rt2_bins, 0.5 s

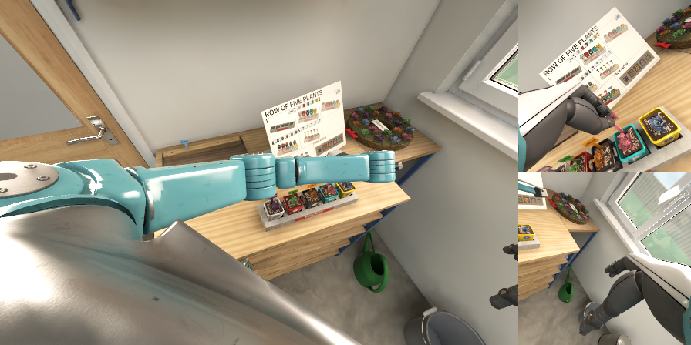R 370 -291 293, 0 0 -100, 95 -31 0, 96, tips 15 -12 123, 21 106 124, 4 106 125. L 560 35 150, 14 0 -99, -57 -81 -8, 0, tips 15 -40 124, 21 -51 126, 4 -52 125. Base. Head 32 52. Camera 90 40 655, 53 33 -78, 53 -85 0

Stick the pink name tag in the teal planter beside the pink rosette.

0 128 128 128 128 128 128 0 128 128 128 128 128 128 128 128 128 128 128 120 128 129 128 255 128 128 128 128 128 128 128 128 128 128 128 128 128 128
